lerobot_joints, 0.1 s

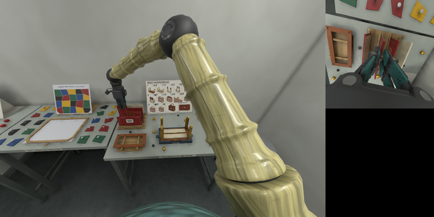R joints 127 -3 35 75 -31 -59 -32, 851 94 183, 3 0 -100, 95 -30 3, 10. Torso joints 605. Base. Camera 135 -23 648, 78 -21 -59, -26 -97 0
{"j1.pos": 127.1, "j2.pos": -3.1, "j3.pos": 34.8, "j4.pos": 74.6, "j5.pos": -30.6, "j6.pos": -59.5, "j7.pos": -31.6, "grip.pos": 9, "t1.pos": 604.7, "forward.pos": 0.0, "left.pos": 0.0, "turn_left.pos": 0.0}

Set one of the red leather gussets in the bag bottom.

{"j1.pos": 131.5, "j2.pos": -2.3, "j3.pos": 33.9, "j4.pos": 76.1, "j5.pos": -27.0, "j6.pos": -61.4, "j7.pos": -24.9, "grip.pos": 0, "t1.pos": 604.7, "forward.pos": 0.1, "left.pos": 0.0, "turn_left.pos": 0.0}
